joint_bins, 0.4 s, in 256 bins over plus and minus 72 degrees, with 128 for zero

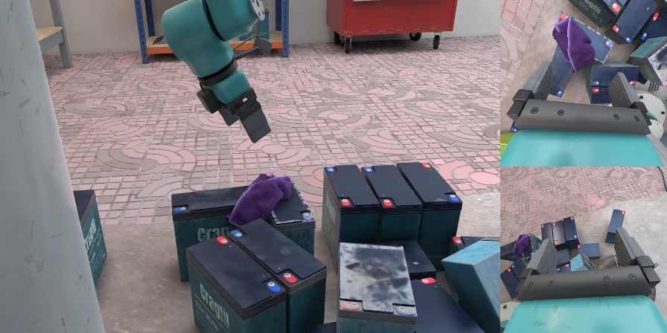R joints 40 78 84 117 49 -6, 625 -359 526, 84 34 -43, 40 -92 5, 94. L joints 9 98 78 4 -16 130, 584 139 340, 34 -25 -91, -56 -83 2, 94. Camera -81 -256 622, 78 46 -43, 49 -87 -3

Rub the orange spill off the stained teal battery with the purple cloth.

128 128 128 128 128 128 255 127 126 131 131 127 125 255
